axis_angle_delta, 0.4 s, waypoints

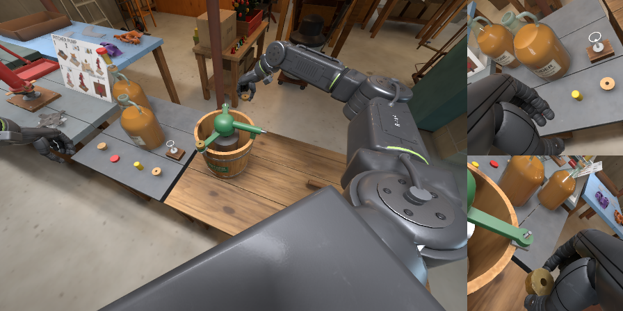R 600 -320 289, 1 1 -100, 75 66 1, 15, tips 13 19 104, 13 57 106, 5 37 53, -9 36 47, -18 35 43. L 561 298 313, -22 8 -97, -88 42 23, 23, tips 13 -21 105, 18 -56 106, 4 -57 106, -11 -57 103, -23 -59 92. Base. Camera 118 -32 691, 50 -24 -83, -44 -90 0

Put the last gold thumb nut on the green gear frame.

right position: 2.7 7.5 2.0; rotation: -0.01 0.02 1.00 9.0; gripper: 0.0; thumb: 0.1 1.3 -0.3; index: 0.2 -1.3 -0.4; middle: 0.0 0.0 0.0; ring: 0.0 0.0 0.0; little: 0.0 0.0 0.0
left position: 0.0 0.1 0.0; rotation: -0.86 0.51 0.00 0.1; thumb: 0.0 0.0 0.0; middle: -0.1 0.0 0.0; ring: 0.0 -0.1 0.0; little: 0.0 0.0 0.0
base: 0.0 0.0 0.0
